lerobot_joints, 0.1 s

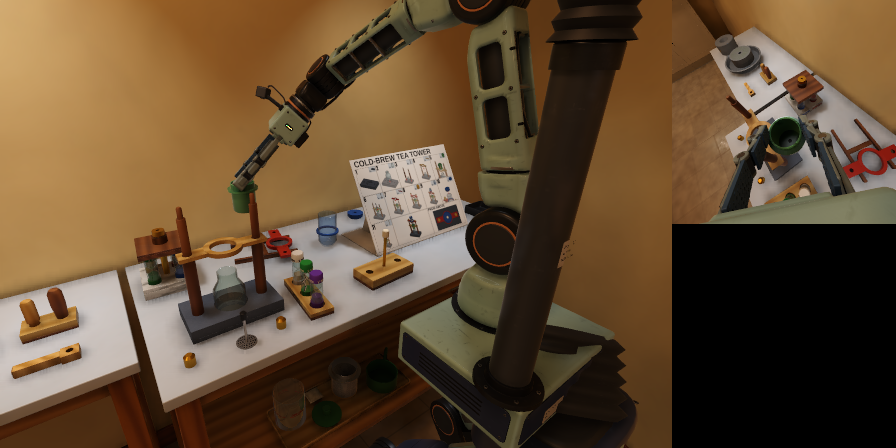R joints -8 9 4 107 49 48 96, 520 259 1046, 27 63 -73, 92 -40 0, 53. Torso joints 246. Base. Camera -260 537 1278, 76 -51 -40, -56 -83 -1
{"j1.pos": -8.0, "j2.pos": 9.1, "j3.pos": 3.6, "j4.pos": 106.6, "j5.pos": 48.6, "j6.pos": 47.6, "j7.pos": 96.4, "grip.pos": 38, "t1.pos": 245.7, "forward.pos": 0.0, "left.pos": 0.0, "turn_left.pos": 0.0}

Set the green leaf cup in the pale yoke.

{"j1.pos": -10.7, "j2.pos": 10.9, "j3.pos": 6.4, "j4.pos": 107.0, "j5.pos": 50.1, "j6.pos": 46.0, "j7.pos": 93.8, "grip.pos": 32, "t1.pos": 245.7, "forward.pos": 0.0, "left.pos": 0.1, "turn_left.pos": 0.0}
